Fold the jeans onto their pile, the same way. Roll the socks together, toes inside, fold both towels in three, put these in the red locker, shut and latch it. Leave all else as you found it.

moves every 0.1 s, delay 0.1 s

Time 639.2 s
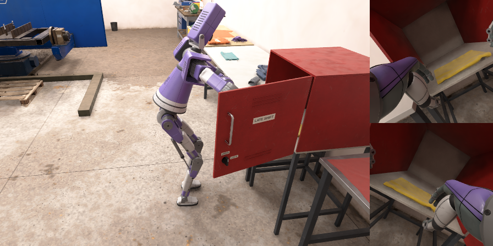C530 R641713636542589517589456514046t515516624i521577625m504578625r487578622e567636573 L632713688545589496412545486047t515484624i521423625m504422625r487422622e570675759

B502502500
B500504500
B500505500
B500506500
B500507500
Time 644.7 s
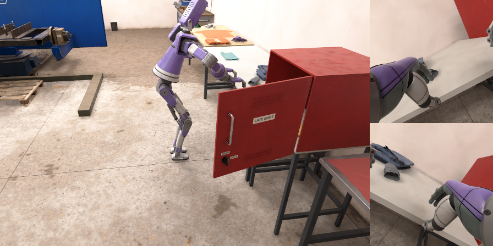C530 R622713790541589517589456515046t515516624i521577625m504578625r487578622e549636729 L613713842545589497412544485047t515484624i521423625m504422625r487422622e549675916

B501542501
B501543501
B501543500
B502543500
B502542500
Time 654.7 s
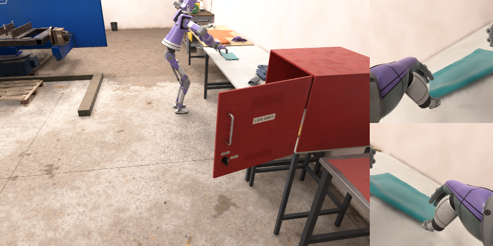C530 R623715999536592516591461516050t515514624i521579625m504580625r487580622e551636999 L614715999540592497409539484051t515486624i521420625m504420625r487420622e547674999

R516508504497502509500t500498500i500502500m500502500r500502500 L522508502500501510500t500502500i500498500m500498500r500498500
R516507504497502509500t500494500i500505500m500505500r500505500 L521507501500501509500t500506500i500495500m500495500r500495500
R515508504497502508500m500504500e516498513 L520507501499500508500e511490492
R510509502498501506500e511502510 L513509501499500506500e507493493
R505512501t501499500 L507511500500500504500t500501500
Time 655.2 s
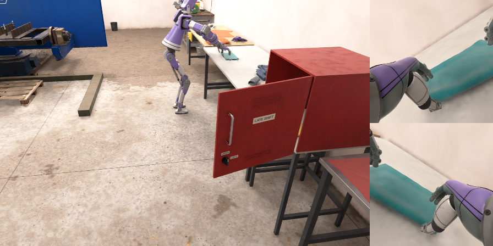C530 R630720999522597511596476515063t514508624i521585625m504586625r487586622e559635999 L624719999525597497404524485063t515492624i521414625m504414625r487414622e551670999

R503512500499500502500 L503513500500500503500
R502513500499501502500 L502513500
R503512501499500502500 L503513501499500502500
R503512500500500502500t500503500i500498500m500498500r500498500 L503512501t500497500i500502500m500503500r500502500
R502508501t500506500i500497500 L503507501t501494500i500504500m500502500
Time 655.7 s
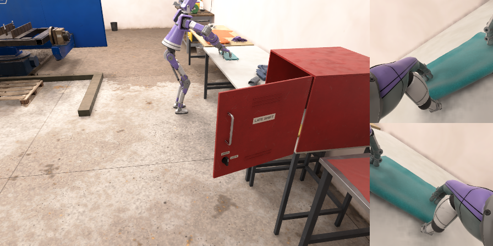C530 R631726999519598510597480515062t515508624i521585625m504586625r487586622e562638999 L625726999521598496403520484063t515492624i521415625m504414625r487414622e551671999

R502503501500500499500t500502500m500498500 L502503500500500499500t500498500i500503500m500502500
R502500500500500497500t500503500i500498500r500494500 L502500500501500498500t500498500i500502500m500501500r500506500
R502500500t500509500i499495500m500497500r500493500 L502500500501500498500t500492500i500505500m500504500r500507500
R502501500500500498500t501516498i499491499m500495499 L502500500500500498500t500496500i500504500m500505500r500504500
R503500500501500497500t501522496i500487498m500492498r500496500 L502501501500500497500t500494500i500504500m500503500r500504500
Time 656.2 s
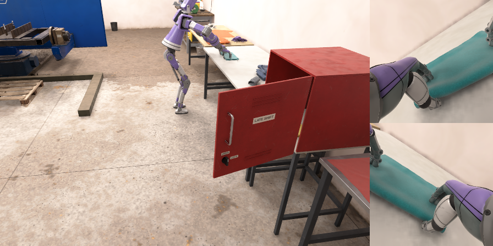C530 R633727999521597510596477515045t516520624i521578625m504581625r487578622e562639999 L626727999523597497404523485049t515484624i521421625m504419625r487421622e550672999

R503500500501500497500t501519496i500488498m500491499r500495500 L502501501500500497500t501486498i500509499m500505499r500505500
R502500500500500497500t501513497i500490499m500491499r500493500 L502500500500500497500t501478495i500513498m500507498
R502500501500500497500t500505499m500493500r500493500 L503500500501500497500t501481495i500512498m500508498r500505500
R502500501501500497500t499500501r500494500 L502500501501500497500t501487497i500509499m500508500r500506500
R502501500501500496500t499495502i500501501r500498500 L502500501501500496500t500494499i500506499m500506500r500507500
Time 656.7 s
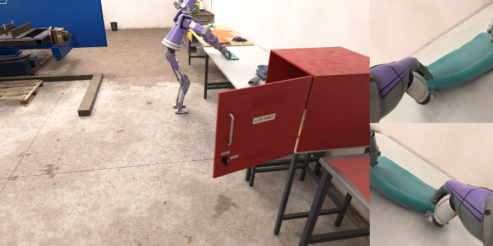C530 R634727999527596511595472515014t516537621i521564624m504569624r487569622e561642999 L628727999529596498405528485014t517462620i521436623m504429624r487429622e550673999

R502501500501500496500t499491503i500503501m500500501 L502500500501500496500i500505500m500505500r500506500
R502500500501500496500t499488503i500505502r500502500 L502500500501500496500t499500501i500503500r500505500
R502500500501500495500t499493502i500502501m500500501r500499500 L502500500500500495500t499501501m500502500r500504500
R502501500501500495500t500501500r500496500 L502501500500500495500t499502501i500501500r500504500
R502501501501500494500t501511498i500495499m500498500r500495500 L502501500501500494500t500500501i500502500m500502501
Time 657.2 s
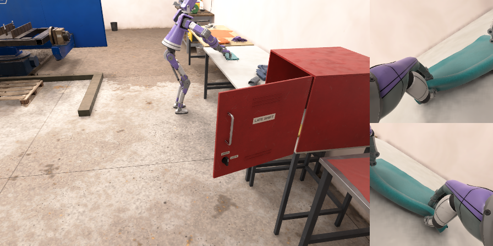C530 R635727999534593513592464514027t515527624i521568625m504569625r487567622e560645999 L629727999537593499408536485011t516463621i521438624m504435624r487437622e549674999

R502501501501500493500t501518496i500491498m500496499 L502501500501500493500t500495499i500505499m500503500r500502500e500502500
R502501500501500493500t501519494i500489497m500495498r500498500e499506501 L502501501501500493500t501491497i499507498m500504499r500502500
R502501499501500492500t501514495i500491497m500495498r500498500 L502501501501500492500t501488496i499508498m500505499r500503500
R502500500501500492500t501510496i500492498m500496499r500497500 L501501500501500492500
R500502501501500495500 L500501500501500495500t500491497
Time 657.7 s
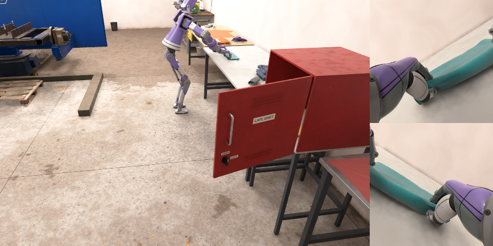C530 R637727999547587514586452514006t516542621i521562624m504564624r487563622e558649999 L631727999549587500414548486006t516460622i520440624m504439624r487440622e548676999

R500501500i499491498m500497500 Lt500494499i500506499r500502499
Rt501509497r500498500 Lt500498500i500504499m500501500
Rm500497499 Lt500496499i500505499m500502500r500502500
Rt501511496i500490497m500496499r500498500 Lt501489496i500510497m500504499r500503500
Lt501486494i500512496m500505498
Rt501512496 Lt501485494
Ri500489497r500499500
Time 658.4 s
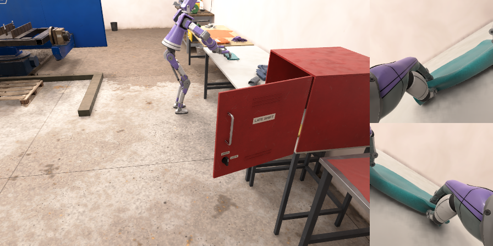C530 R637727999548586515586450513005t517542622i522562625m504562625r487559622e558650999 L631727999550586501414550486005t517460622i521441625m504440624r487444622e547676999

Rm501496499
Rt501512495i499488496r500498500 Lm501505498
Rm500495498
Rt501513495i499488496
R500500500
R500496500500500497500 L500495499501500497500
R500490501501500495500 L499490499501500494500
R500485501501500492500 L499485499501500492500
R500481501501500490500 L499482500501500491500m500504499
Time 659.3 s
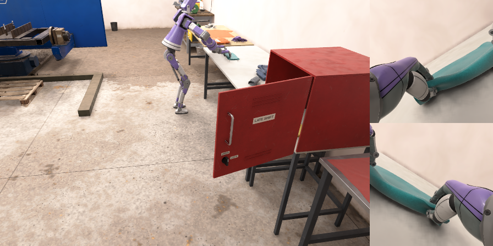C530 R637724999552584516583446513004t516543622i521562625m504561624r487558622e557650999 L631724999555583502417555487005t517460622i521441625m504441624r487444622e547676999

R499481500502500490500 L499481500502500491500
R499480500502500491500i499487496 L498480500502500491500i499512496
R498479500501500492500 L497479499501500492500m500505498r500501500e502497504
R497478500501500493500r500499500e497493495 L496479499501500493500e502496505
R495478499501500493500 L494478499501500493500e501497505
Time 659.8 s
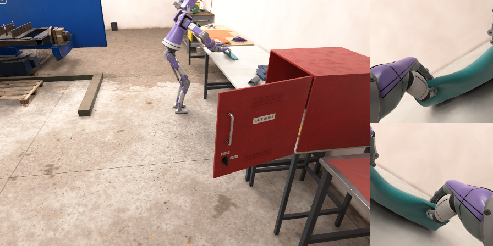C530 R637713999565574517573433512004t516543622i520562626m504561624r487558622e554648999 L630713999567574503427567489004t517460622i521441625m504440625r487444622e547676999

R494478499501500493500 L492478499501500493500e500497505
R493480499501500494500 L491480499501500493500t500485495e500498504
R492481499502500494500 L491481499501500493500e500499504
R491483498501500494500 L490483498501500495500m500505498r500501500e500500503
R490483499501500495500m501495498 L488483498501500496500t500485494i499514495m500506498r500502500e500500503
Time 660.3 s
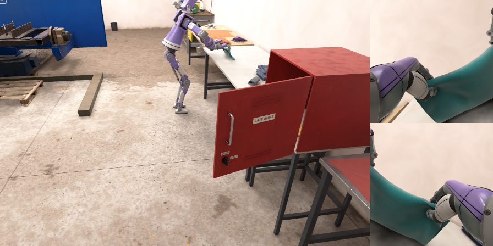C530 R633702999573565519565424510004t516543622i520563626m504561624r487557622e550645999 L626702999576565504436576490004t517459622i521440626m504440625r487445622e547675999

R489484498501500496500 L486484498501500496500e499500503
R486485498501500496500 L484486498501499496500e498501502
R484487497500500496500 L482487497501499496500m500507497e497501502
R483488497500500497500m500495498 L480488496501500496500e497502502
R486491498501500497500r500499499 L483490497e498502502
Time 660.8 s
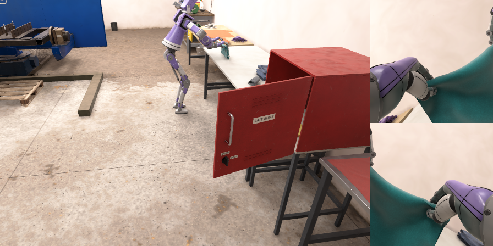C530 R626693999578559519559420510004t516543622i520563626m505561625r487557622e545642998 L618693999580559506441580491004t517459622i521440626m504441625r487446622e546675999

R490494499i500486495 L488494498500500498500e498502501
R495497499500500499500 L494497499
hold
hold
hold
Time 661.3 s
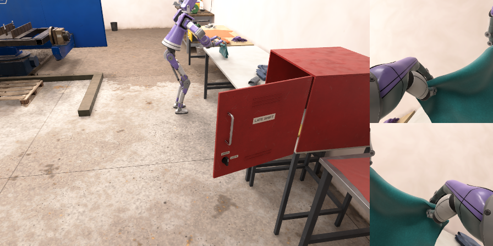C530 R623691999579558519557418509004t517543622i521563626m504561625r487557621e543642997 L613691999582557506443582491004t517459622i521440626m503441625r487446622e545676999

hold
hold
hold
hold
hold
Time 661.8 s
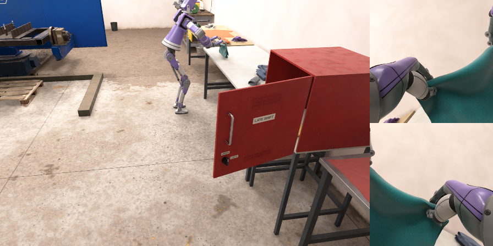C530 R623691999579558519557418509004t517543622i521563626m504561625r487557621e543642997 L613691999582557506443582491004t517459622i521440626m503441625r487446622e545676999

hold
hold
hold
R499500500
hold
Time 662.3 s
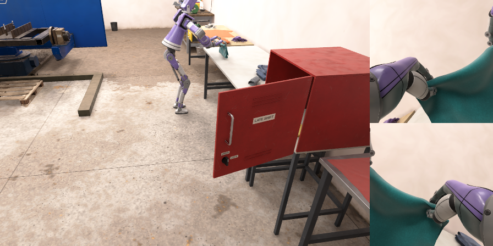C530 R623691999579558519557418509004t517543622i521563626m504561625r487557621e543642997 L613691999582557506443582491004t517459622i521440626m503441625r487446622e545676999

hold
hold
hold
hold
hold
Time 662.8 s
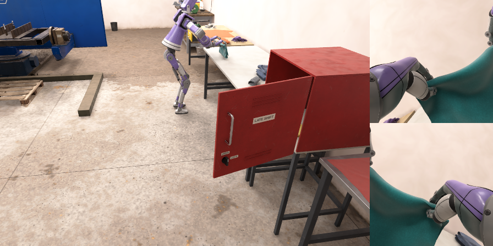C530 R622691999579558519557418509004t517543622i521563626m504561625r487557621e543642997 L613691999582557506443582491004t517459622i521440626m503441625r487446622e545676999

hold
hold
B499498500
B496495500
B493490499
B489485499
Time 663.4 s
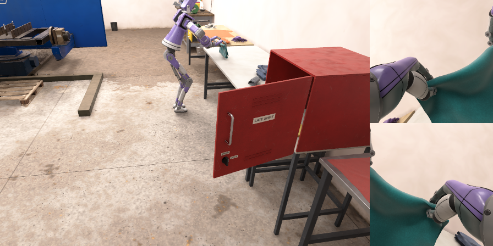C530 R621691999579558519557418509004t517543622i521563626m504561625r487557621e542642994 L612691999582557506443582491004t517459622i521440626m503441625r487446622e544676999

B486481499
B483477499
B481473498
B479470498
B477467498
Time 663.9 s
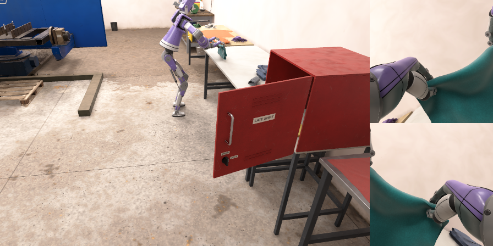C530 R614691999580558519557418509004t517543622i521563626m504561625r487557621e535642980 L606691999582557505443582492004t517459622i521440626m503441625r487446622e538676999

B474465498
B473463498
B473462498
B473462497
R501500500 B473463497
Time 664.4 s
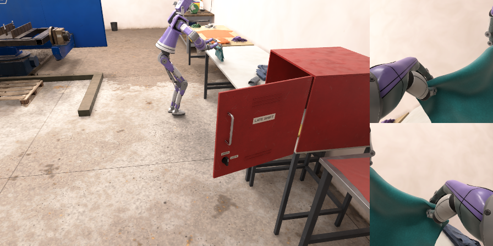C530 R603691999580558518557418508004t517543622i521562626m504561625r487557621e523642957 L595691999582557505443582492004t517459622i521440626m503441625r487446622e528676999

B473463498
B475465498
B476467498
B478469498
B480472498
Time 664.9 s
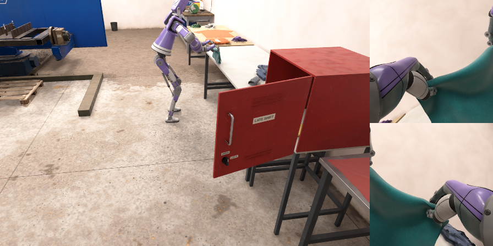C530 R593691999580558517557418508004t517543622i521562626m504561625r487557621e513642936 L585691999582557504443582493004t517459622i521440626m503441625r487446622e519676999

B482475498
B485480499
B488484499
B492489499
B496493500
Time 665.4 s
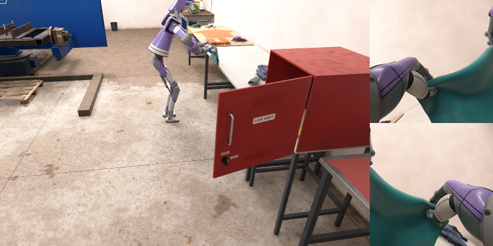C530 R587691990580558517557418507004t517543622i521562626m504561625r487557621e506642925 L579691999582557504443582493004t517459622i521440626m503441625r487446622e513676999

hold
hold
B500499500
B499497500
B499495500
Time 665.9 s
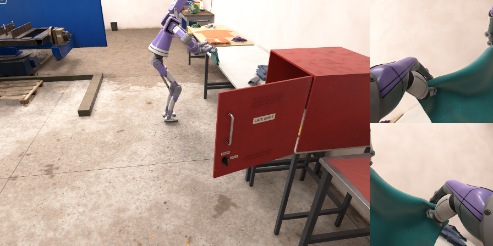C530 R587691989580558517557418508004t517543622i521562626m504561625r487557621e506642924 L579691999582557504443582493004t517459622i521440626m503441625r487446622e513676999

B500494500
B500494500
B500493500
B500492500
B500491500
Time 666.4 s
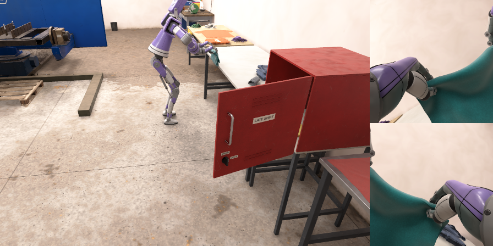C530 R588691986580558517557418508004t517543622i521562626m504561625r487557621e507642920 L580691999582557504443582493004t517459622i521440626m503441625r487446622e514676999

B500489500
B500488500
B500487500
B500487500
B500486500
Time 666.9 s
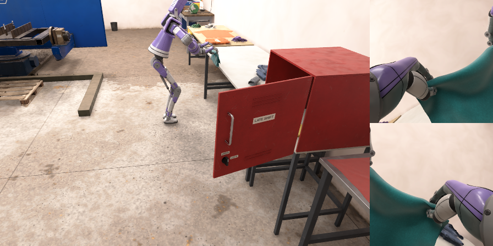C530 R589691979580558517557418507004t517543622i521562626m504561625r487557621e508642914 L581691999582557504443582493004t517459622i521440626m503441625r487446622e515676999

B500485500
B500484501
B500482501
B499481500
B499481500
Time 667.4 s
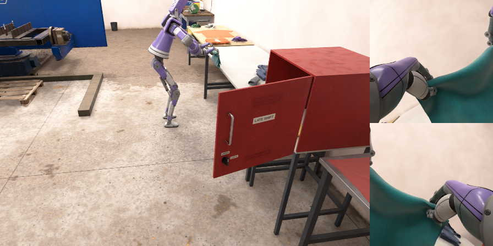C530 R590691971580558517557418508004t517543622i521562626m504561625r487557621e509642905 L582691999582557504443582493004t517459622i521440626m503441625r487446622e516676999

B500480500
B500479500
B500477500
B500476501
B500476501
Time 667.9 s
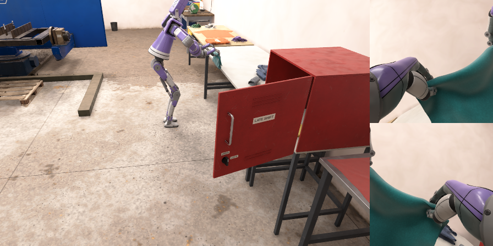C530 R592691959580558517557418508004t517543622i521562626m504561625r487557621e511642894 L584691999582557504443582493004t517459622i521440626m503441625r487446622e517676999

B500475500
B500474500
B500473500
B500473501
B500472501
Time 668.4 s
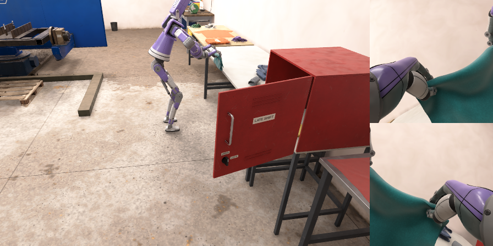C530 R594691946580558517557418508004t517543622i521562626m504561625r487557621e514642880 L586691995582557504443582493004t517459622i521440626m503441625r487446622e520676999

B499471500
B499470500
B500469500
B500468501
B500468501
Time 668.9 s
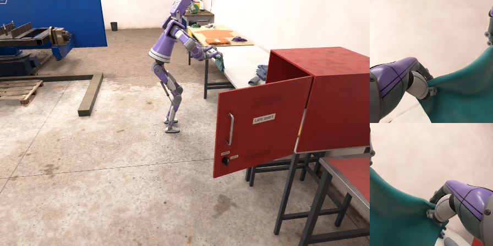C530 R597691930580558517557418508004t517543622i521562626m504561625r487557621e516642864 L589691979582557504443582492004t517459622i521440626m503441625r487446622e522676999

B500467501
B500466500
B500465500
B500465500
B499465501
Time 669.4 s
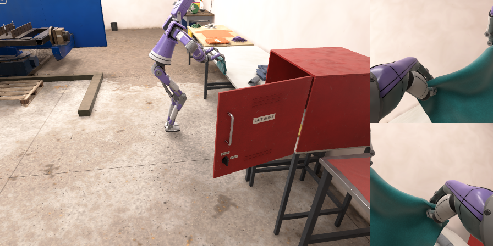C530 R600691912580558518557418508004t517543622i521562626m504561625r487557621e519642846 L592691961582557504443582492004t517459622i521440626m503441625r487446622e525676999

B499464501
B500464501
B500463500
B500462500
B500462501
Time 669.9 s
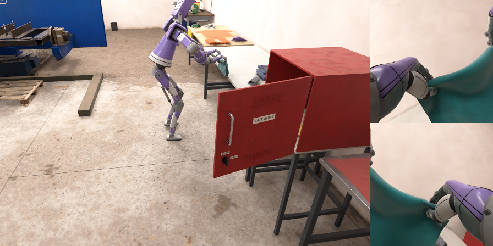C530 R603691893580558518557418508004t517543622i521562626m504561625r487557621e523642827 L595691942582557504443582492004t517459622i521440626m503441625r487446622e528676999

B500462501
B500460501
B499460500
B499460500
B500460500
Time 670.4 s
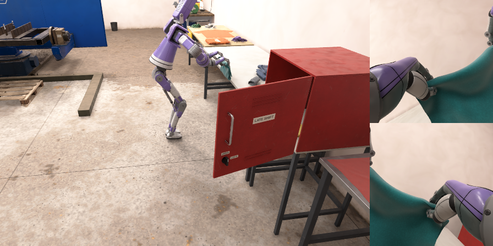C530 R606691872580558518557418508004t517543622i521562626m504561625r487557621e526642806 L598691922582557505443582492004t517459622i521440626m503441625r487446622e531676992

B500460501
B500459501
B500458501
B500458501
B499459501
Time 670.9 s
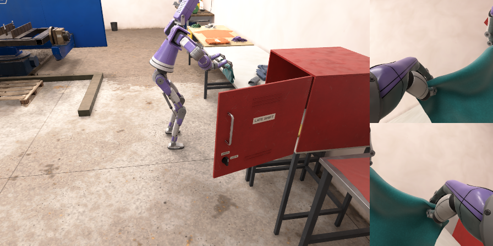C530 R610691851580558518557418508004t517543622i521562626m504561625r487557621e530642784 L602691900582557505443582492004t517459622i521440626m503441625r487446622e534676970

B499459500
B500458500
B500458501
B500457501
B500457500
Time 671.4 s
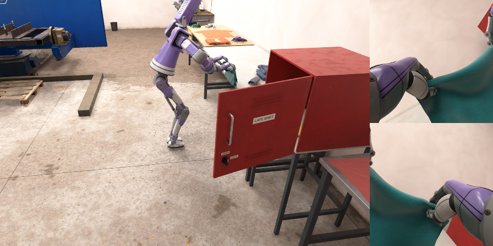C530 R614691829580558518557418508004t517543622i521562626m504561625r487557621e534642762 L605691879582557505443582492004t517459622i521440626m503441625r487446622e538676948

B500458500
B500458501
B499457501
B499457501
B500457501
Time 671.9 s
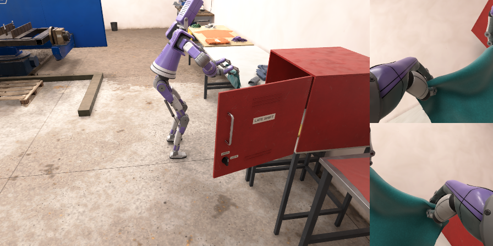C530 R618691807580558519557418509004t517543622i521562626m504561625r487557621e538642740 L609691856582557505443582492004t517459622i521440626m503441625r487446622e541676926

B500458501
B500457500
B500457500
B500459500
B499459501
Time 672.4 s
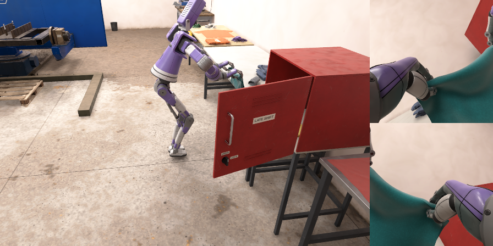C530 R622691784580558519557418509004t517543622i521562626m504561625r487557621e542642718 L613691834582557505443582492004t517459622i521440626m503441625r487446622e545676904

B499459501
B500458501
B500459500
B500459500
B500459501
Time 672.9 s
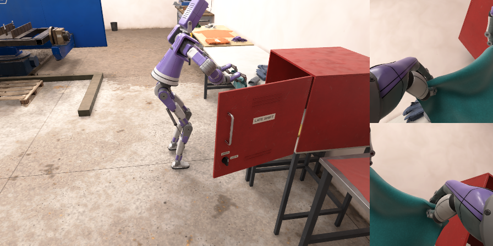C530 R626691763579558519557418509004t517543622i521562626m504561625r487557621e546642696 L617691813582557505443582492004t517459622i521440626m503441625r487446622e549676882

B500460501
B499461501
B499461500
B500461500
B500461501
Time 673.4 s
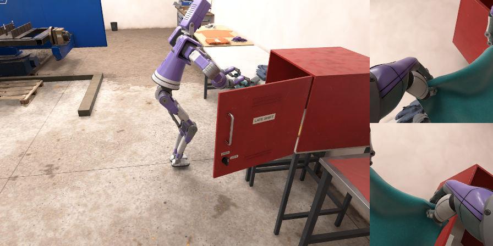C530 R629691743580558519557418509004t517543622i521562626m504561625r487557621e550642675 L620691792582557506443582491004t517459622i521440626m503441625r487446622e552676861

B500462501
B500462501
B500462500
B500463500
B500465500
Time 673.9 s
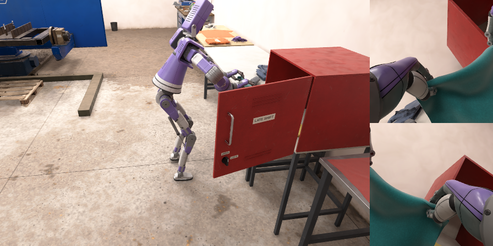C530 R633691723579558519557418509004t517543622i521562626m504561625r487557621e554642656 L624691772582557506443582491004t517459622i521440626m503441625r487446622e556676842

B500465501
B499466501
B499467501
B500467500
B500467500
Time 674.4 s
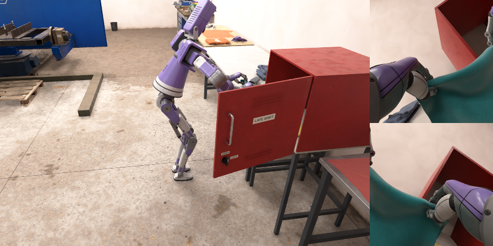C530 R636691706579558519557418509004t517543622i521562626m504561625r487557621e558642638 L627691755582557506443582491004t517459622i521440626m503441625r487446622e559676824

B500467500
B500469501
B500470501
B500471501
B500471500
